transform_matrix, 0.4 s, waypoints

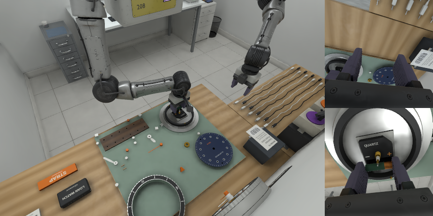R 307 -7 72, 0 0 -100, 0 -100 0, 48. L 451 248 190, 0 0 -100, 100 9 0, 60. Base. Camera 736 -409 756, -52 37 -77, 56 83 2
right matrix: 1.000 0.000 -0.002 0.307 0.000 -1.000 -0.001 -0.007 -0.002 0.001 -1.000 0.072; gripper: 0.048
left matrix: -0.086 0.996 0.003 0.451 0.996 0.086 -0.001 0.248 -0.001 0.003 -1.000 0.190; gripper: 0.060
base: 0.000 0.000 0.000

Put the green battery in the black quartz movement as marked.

right matrix: 1.000 0.001 0.001 0.307 0.001 -1.000 0.002 -0.007 0.001 -0.002 -1.000 0.069; gripper: 0.038
